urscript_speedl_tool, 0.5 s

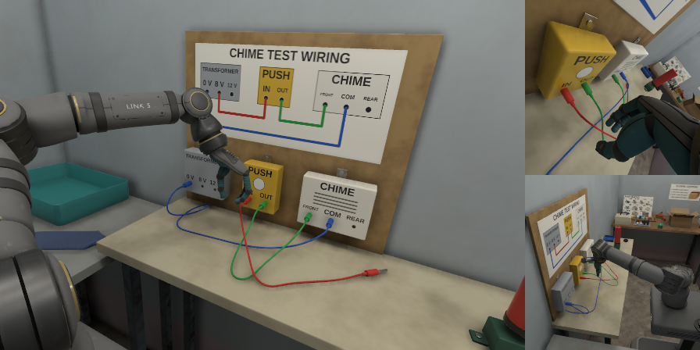R -52 256 570, -9 100 2, 98 10 -17, 25, tips 13 20 104, 17 58 105, 3 58 105. Base. Camera 1243, 3 33 94, 100 -9 0

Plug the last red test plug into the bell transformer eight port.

speedl(in_tool([0.000, 0.000, 0.000, 0.00, 0.00, 0.00]), a=5)
rq_move(176)
set_thumb([0.000, 0.000, 0.000])
set_index([0.000, 0.000, 0.000])
set_middle([0.000, 0.000, 0.000])
set_base([0.006, -0.106, 0.000])
